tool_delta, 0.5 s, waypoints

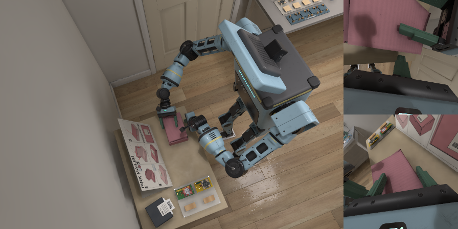R -94 1511 548, 17 55 -82, -96 27 -1, 80. L 10 1506 580, -33 86 39, -27 -48 83, 0. Base. Camera 1576, -5 92 38, 100 5 0

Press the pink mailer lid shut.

R500506508496501482500 L520465414525510529524 B500500500
